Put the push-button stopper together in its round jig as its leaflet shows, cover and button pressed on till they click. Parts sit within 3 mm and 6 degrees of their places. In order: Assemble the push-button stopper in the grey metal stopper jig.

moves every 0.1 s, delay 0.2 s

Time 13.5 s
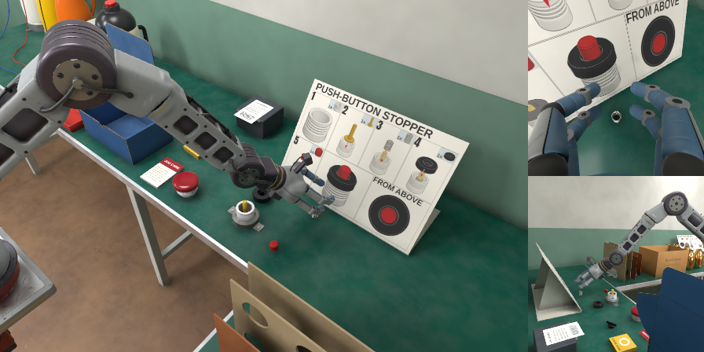C544 R536681424575562524530500405040t518472646i518528647m482528647r482472647e429572390

R499508500t500505499i500491498m500492498r500508498
R499513501t500499500i500499500m500499500r500501500
R500515501t500503500i500495499m500495499r500505499
R500515500t500499501i500502501m500502501r500498501
R500513499t500502500i500497500m500498500r500502500
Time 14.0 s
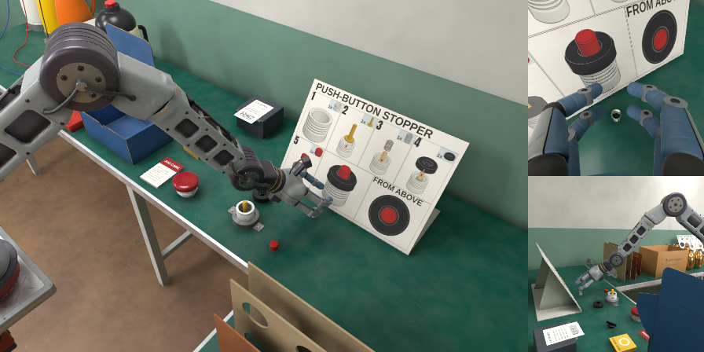C544 R536684424575562524530500405032t518475646i518523646m482523645r482477645e430574390

R500509500t500506499i500491498m500491498r500509498
R500507500t500501500i500499500m500500501r500500501
R499504500i500503501m500503501
hold
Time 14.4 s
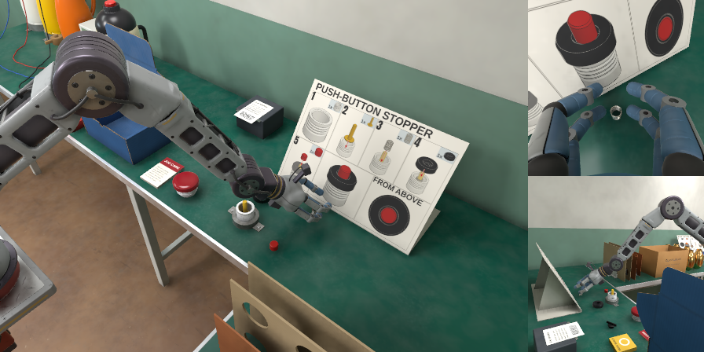C544 R536689424575562524530500405028t518476646i518521646m482521646r482479646e432577391

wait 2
Rt500501500i500498500m500498500r500502500
Rt500504500i500495500m500495500r500506500
Ri500495500
Rt500504500i500495500m500495500r500506500
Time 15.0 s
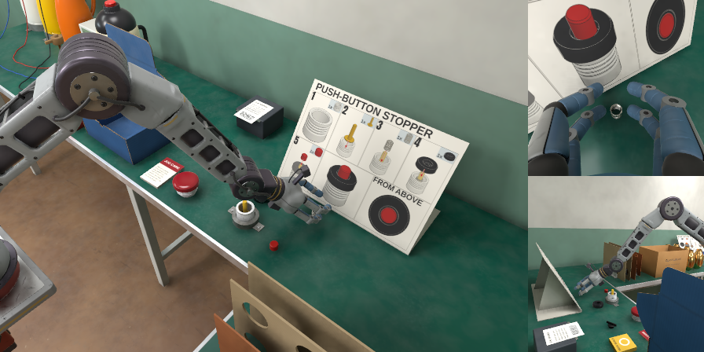C544 R536690424575562524530500405031t518476646i518523647m482524647r482477647e433578391

Rt500504500i500495500m500495500r500506500
Rt500504500i500495500m500495500r500506500
Rt500504501i500495500m500495500r500506500
Rt500504501i500495500m500500499r500501500
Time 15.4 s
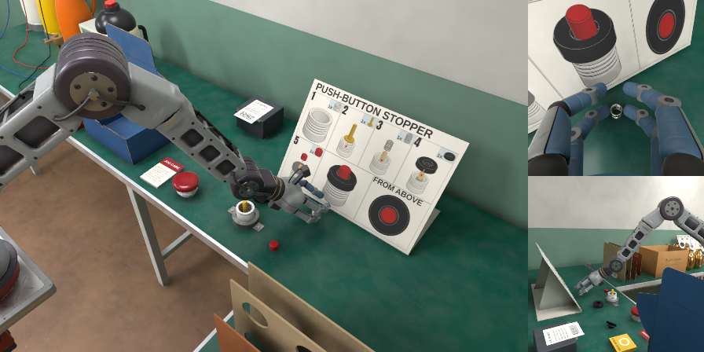C544 R536690424575562524530500405020t518481646i518517647m482518647r482484647e433578391

Rt500505500i500495500m500500499r500500499
Rt500506500i500495500
Rt500506500i500495500
Rt500505500i500494500
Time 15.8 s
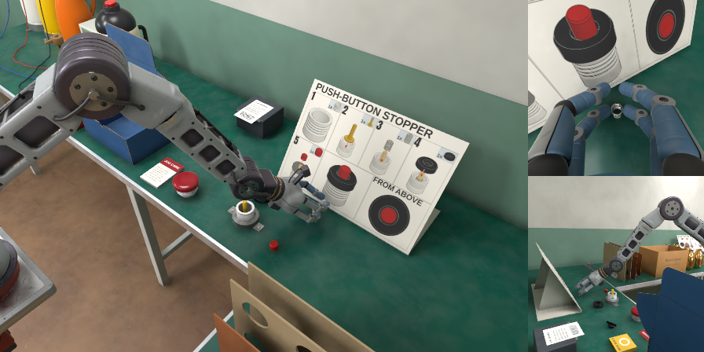C544 R536690424575562524530500405009t518487647i518511647m482518647r482485648e433578391

Rt500506500m500500501
Rt500503498i500495498m500495499r500506498
R500498500t500506496i500490494m500489496r500512495
R500491500t500502498i500496497m500495498r500506498
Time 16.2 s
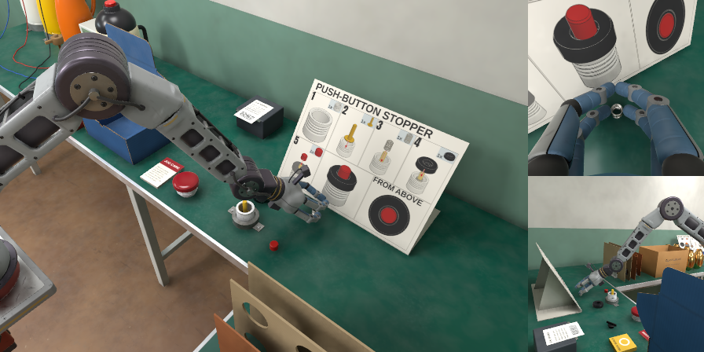C544 R536690424575562524530500405000t518493647i518506647m482518647r482485647e433578391

R500482500t500502499
R499471500
R497462500500499500500
R486458499
